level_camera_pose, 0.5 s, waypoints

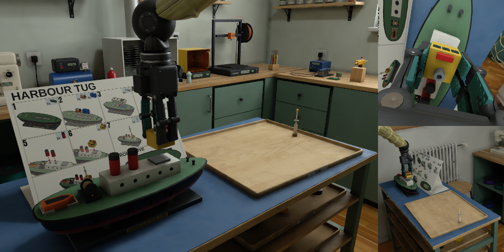R -67 226 650, 1 100 1, 64 0 -77, 42. Camera 407, 0 31 95, 100 1 0
R483557413501600501564500423042

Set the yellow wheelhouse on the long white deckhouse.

R482562410501600500560500420033
